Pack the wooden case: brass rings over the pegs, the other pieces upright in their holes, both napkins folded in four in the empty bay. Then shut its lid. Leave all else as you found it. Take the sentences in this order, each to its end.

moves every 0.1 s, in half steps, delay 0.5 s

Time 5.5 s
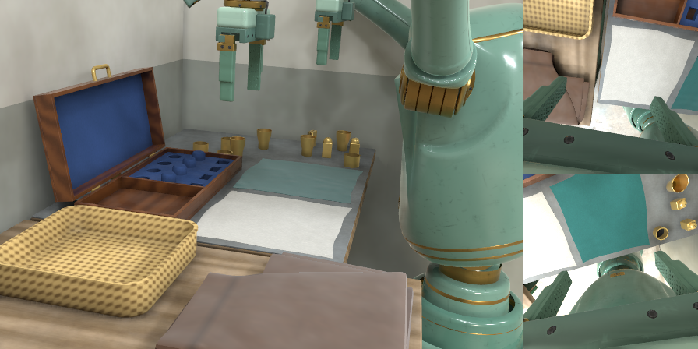C517 R537538579500600500531500595110e551497649 L495543488501600500531500595110e551485444

hold
R502500500 L502500500 B500502501
B499508503
B497515505
B496523508
B495530511
R500498498 B494537513
B493542515
B492547517
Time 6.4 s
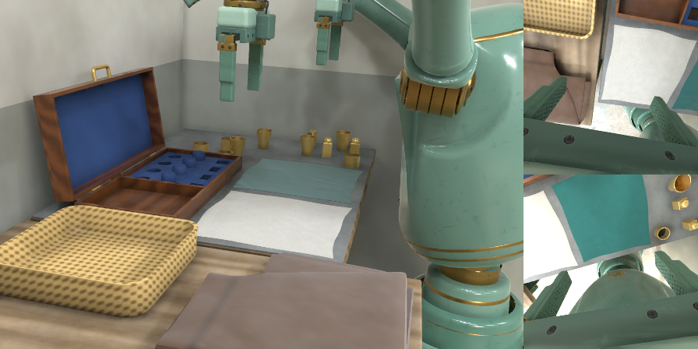C517 R536538576500600500530500595110e550497646 L495543484501600499531500595110e552485440

B491550518
B491552518
B491553519
L500498500 B491553519
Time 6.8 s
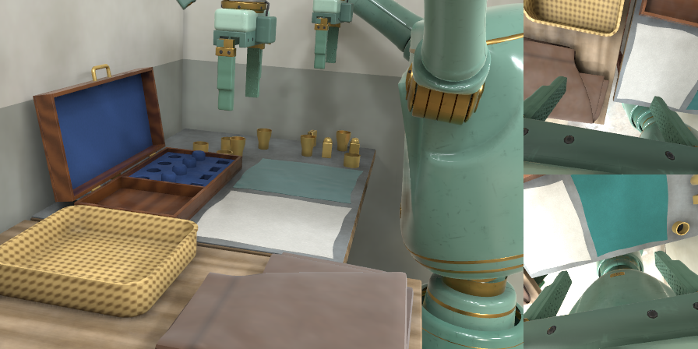C517 R533538559500600500527500596110e544497629 L495543465501600500527500596110e553485423

B491552519
B492549517
B493545516
B494540514
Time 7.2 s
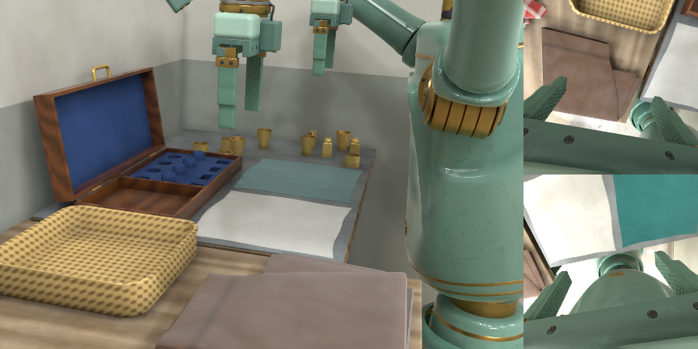C517 R529538532500600500522500598110e537497603 L497543437501600500522500598110e557485399

B494533512
B495527510
B497519507
B499511504
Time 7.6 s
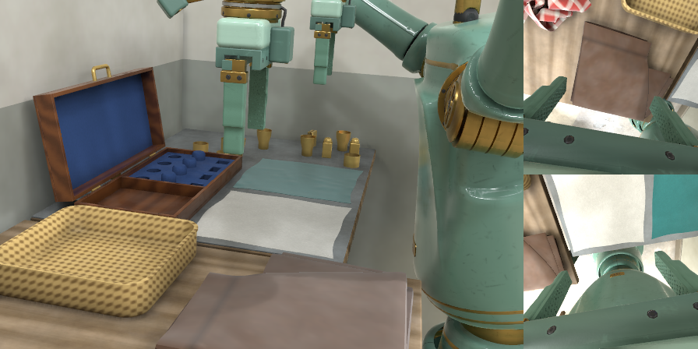C517 R528538507500600501517499599110e531497579 L500543410501600500517500599110e562485375

hold
hold
hold
hold
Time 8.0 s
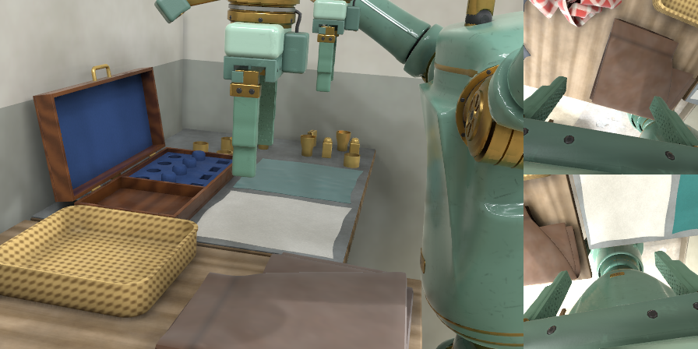C517 R527538493499600501514499599110e529497564 L502543395501600500514500599110e565485362

hold
hold
hold
E488502
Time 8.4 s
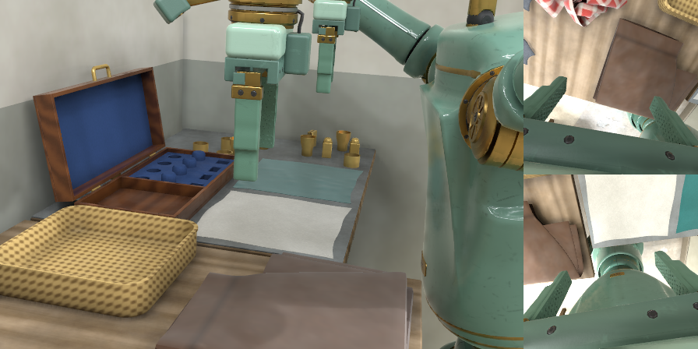C517 R527538492500600500514500599110e529497563 L502543394501600500514500599110e566485361

E464506
E430512
E397518
E370523
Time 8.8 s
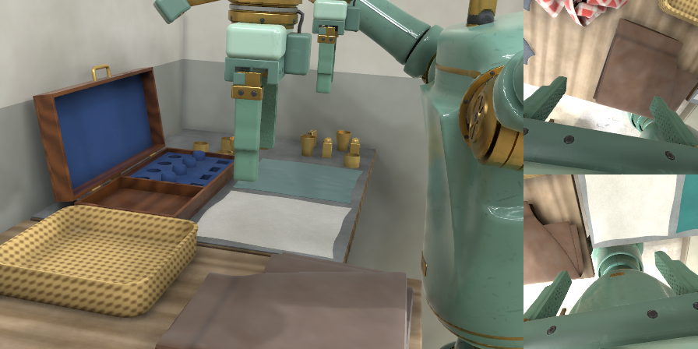C517 R527538492500600500514500599110e529497563 L502543394501600500514500599110e566485361

E355526
E352527
E362525
E384521
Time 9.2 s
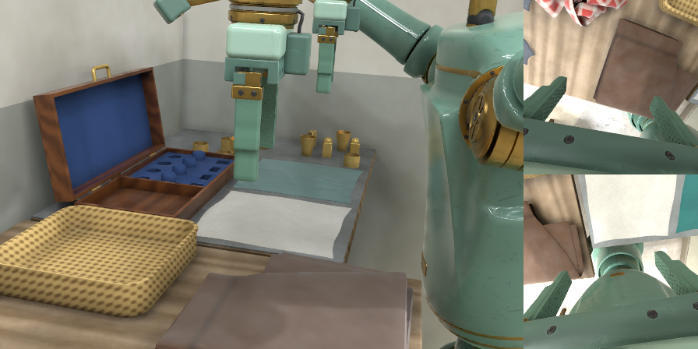C517 R527538492500600500514500599110e529497563 L502543394501600500514500599110e566485361

E417515
hold
hold
hold
